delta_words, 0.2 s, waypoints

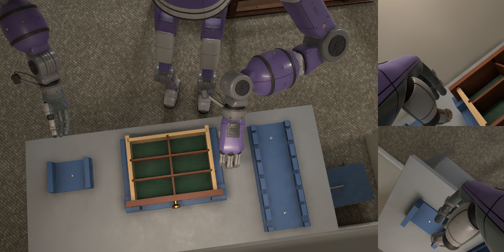R -415 1081 224, 11 20 -97, -12 97 19, 16, tips 15 31 125, 22 62 125, 4 62 125, -12 63 122. L 98 1031 144, -2 93 -36, 3 36 93, 25, tips 15 -27 124, 21 -67 126, 4 -67 125, -13 -68 121. Base. Camera 1193, 0 98 22, 100 0 0

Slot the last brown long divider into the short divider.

R down 1 tipaway 0 open 1t500500500i500500500m500500500r500500500 L right 51 up 2 near 9 tipnear 2 ccw 3 open 1t500500500i500500500m500500500r500500500 B500500500
